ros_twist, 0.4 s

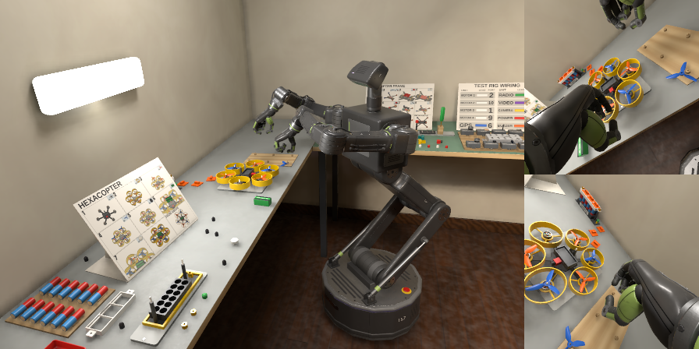R 399 -392 1010, 1 0 -100, 94 -34 1, 11, tips 17 29 106, 18 65 108, 6 44 74, -10 40 66, -21 39 59. L 383 -177 968, 0 0 -100, -74 68 0, 7, tips 17 -31 106, 18 -63 108, 6 -43 74, -10 -41 66, -21 -39 60. Base. Camera 1072 1353 1590, -32 -86 -39, -92 38 -8

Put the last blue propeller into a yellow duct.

right_twist: {linear: {x: 0.002, y: -0.002, z: -0.001}, angular: {x: 0.00, y: 0.00, z: 0.00}}
right_gripper: {position: 0.010}
right_thumb: {thumb_x: 0.000, thumb_y: 0.000, thumb_z: 0.000}
right_index: {index_x: 0.000, index_y: 0.000, index_z: 0.000}
right_middle: {middle_x: 0.000, middle_y: 0.000, middle_z: 0.000}
right_ring: {ring_x: 0.000, ring_y: 0.000, ring_z: 0.000}
right_little: {little_x: 0.000, little_y: 0.000, little_z: 0.000}
left_twist: {linear: {x: 0.002, y: -0.002, z: -0.001}, angular: {x: 0.00, y: 0.00, z: 0.00}}
left_gripper: {position: 0.008}
left_thumb: {thumb_x: 0.000, thumb_y: 0.000, thumb_z: 0.000}
left_index: {index_x: 0.000, index_y: 0.000, index_z: 0.000}
left_middle: {middle_x: 0.000, middle_y: 0.000, middle_z: 0.000}
left_ring: {ring_x: 0.000, ring_y: 0.000, ring_z: 0.000}
left_little: {little_x: 0.000, little_y: 0.000, little_z: 0.000}
cmd_vel: {linear: {x: 0.054, y: -0.047}, angular: {z: -0.496}}
